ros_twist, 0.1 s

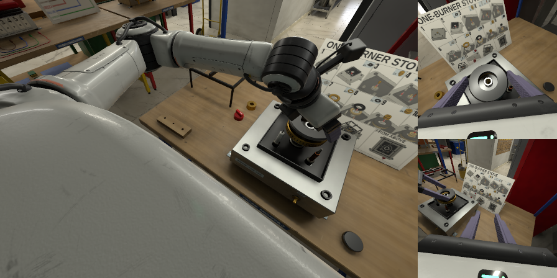R 457 -333 1113, 73 39 -56, 47 -88 -1, 42. L 531 9 988, 60 -34 -72, -49 -87 1, 115. Base. Camera 127 46 1301, 46 37 -81, 63 -78 0

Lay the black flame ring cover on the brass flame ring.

right_twist: {linear: {x: 0.000, y: 0.000, z: 0.000}, angular: {x: 0.00, y: 0.00, z: 0.00}}
right_gripper: {position: 0.042}
left_twist: {linear: {x: -0.006, y: 0.006, z: -0.022}, angular: {x: 0.00, y: 0.00, z: 0.00}}
left_gripper: {position: 0.105}
cmd_vel: {linear: {x: 0.000, y: 0.000}, angular: {z: 0.00}}
